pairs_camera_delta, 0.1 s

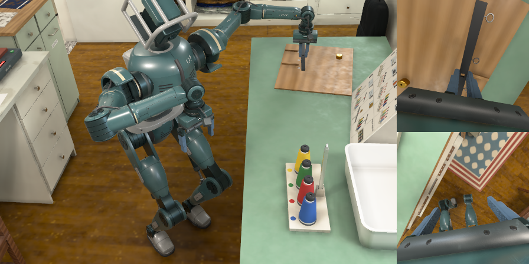R -3 27 1484, 7 77 63, -75 46 -47, 110. L 511 -379 2118, 6 77 63, -98 -6 18, 17. Base. Camera 1168, -7 -77 -63

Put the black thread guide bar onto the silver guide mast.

R: position x=+0 y=+0 z=+0 | L: position x=+1 y=+15 z=-55 rotation rx=-0.2 ry=-2.7 rz=-2.2 grip=-17 | base forward=+0 left=+0 turn_left=+0.0
